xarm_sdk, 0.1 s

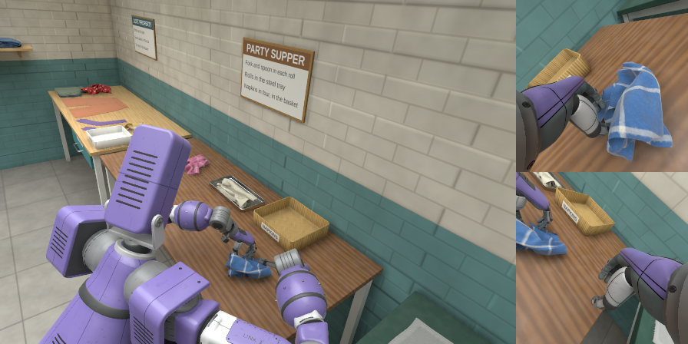R 470 -280 122, 0 0 -100, 99 12 0, 38, tips 15 21 124, 21 73 125, 4 74 125, -12 74 121. L 559 -7 25, -3 2 -100, -83 56 4, 32, tips 15 -23 124, 21 -70 125, 4 -70 126, -13 -71 122. Base. Camera -230 -598 937, 72 51 -46, 60 -79 7
right.set_servo_cartesian([470.0, -280.0, 121.7, 179.9, -0.1, 96.9])
right.set_gripper_position(335)
right.move_thumb(15.1, 20.6, 124.1)
right.move_index(20.7, 73.4, 125.5)
right.move_middle(3.9, 73.6, 125.0)
right.move_ring(-12.2, 73.6, 121.5)
left.set_servo_cartesian([558.6, -6.7, 25.3, 178.0, -0.1, -124.0])
left.set_gripper_position(280)
left.move_thumb(15.0, -23.1, 124.0)
left.move_index(21.0, -69.7, 125.3)
left.move_middle(4.0, -69.8, 125.6)
left.move_ring(-12.5, -70.7, 121.7)
base.move(0.0, 0.0, 0.0)

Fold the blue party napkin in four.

right.set_servo_cartesian([470.1, -280.0, 121.8, 179.9, -0.1, 96.9])
right.move_thumb(15.2, 20.5, 124.1)
right.move_index(20.7, 73.5, 125.5)
right.move_middle(3.9, 73.6, 124.9)
right.move_ring(-12.2, 73.7, 121.4)
left.set_servo_cartesian([559.6, -7.5, 25.7, 178.0, -0.1, -124.0])
left.set_gripper_position(195)
left.move_thumb(15.0, -27.0, 124.0)
left.move_index(21.0, -64.9, 125.2)
left.move_middle(4.0, -64.0, 124.6)
left.move_ring(-12.5, -65.9, 121.7)
